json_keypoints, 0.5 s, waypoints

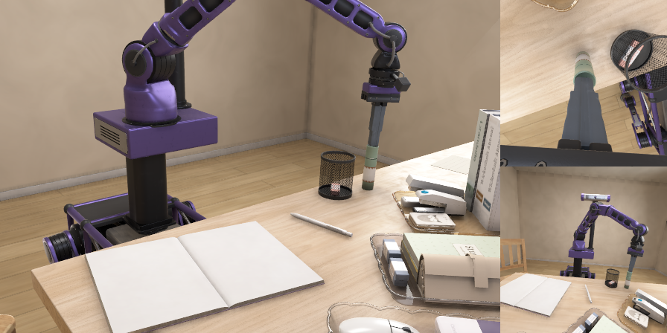R 484 355 875, -3 -3 -100, -45 -89 4, 0. Camera 1202 -590 1193, -74 59 -32, 61 79 2
{"arm": {"points": [487.6, 358.9, 994.9, 488.2, 364.0, 874.6, 479.2, 346.1, 875.5]}}

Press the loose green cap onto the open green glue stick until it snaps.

{"arm": {"points": [482.7, 340.7, 966.7, 484.4, 357.9, 847.5, 475.5, 340.0, 846.5]}}
